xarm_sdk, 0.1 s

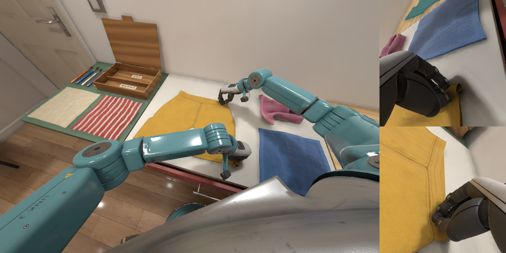R 567 -370 126, 1 1 -100, 89 45 1, 0, tips 14 51 119, 23 53 123, 5 53 123. L 274 -254 126, 0 -1 -100, 6 100 -1, 0, tips 15 -47 120, 23 -58 125, 3 -56 124. Base. Head -20 55. Camera 162 -24 618, 54 -20 -82, -34 -94 0
right.set_servo_cartesian([566.9, -369.6, 126.1, 179.5, -0.1, 116.8])
right.set_gripper_position(0)
right.move_thumb(14.5, 50.7, 119.5)
right.move_index(22.9, 53.0, 123.1)
right.move_middle(4.7, 53.1, 122.5)
left.set_servo_cartesian([273.6, -253.7, 126.1, -179.6, -0.2, 176.8])
left.set_gripper_position(0)
left.move_thumb(15.4, -46.8, 120.3)
left.move_index(22.7, -57.8, 125.0)
left.move_middle(3.4, -56.4, 124.0)
base.move(0.0, 0.0, 0.0)
head.move(-20.0, 55.0)

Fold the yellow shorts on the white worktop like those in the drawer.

right.set_servo_cartesian([566.8, -369.7, 125.9, 179.5, 0.0, 116.8])
right.move_thumb(15.5, 43.8, 124.3)
right.move_index(20.8, 54.0, 125.1)
right.move_middle(3.7, 53.0, 125.4)
left.move_thumb(20.1, -72.9, 105.1)
left.move_index(19.3, -33.7, 113.2)
left.move_middle(4.4, -46.5, 118.8)
base.move(-0.2, 0.1, 0.0)
